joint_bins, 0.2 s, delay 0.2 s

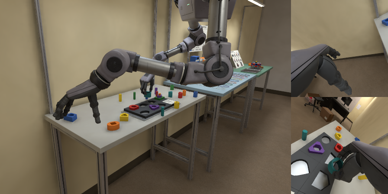R joints -42 35 113 57 -39 -50, 212 -342 953, 1 -1 -100, 70 71 0, 42, tips 15 19 124, 23 76 125, 5 75 125, -12 42 56, -28 39 51. L joints -2 20 105 22 -58 -7, 493 357 1074, 12 3 -99, -98 18 -11, 96, tips 15 12 123, 26 -105 124, 5 -106 125, -16 -106 122, -40 -102 103. Torso joints 726. Base. Camera 329 972 1340, -7 -95 -31, -100 7 2

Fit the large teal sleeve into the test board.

125 123 129 135 103 84 72 128 128 128 128 128 128 128 128 128 128 128 128 128 128 128 128 128 128 128 128 128 255 128 128 128 128 128 128 128 128 128 128 128 128 128 128 128 128 128 128 128
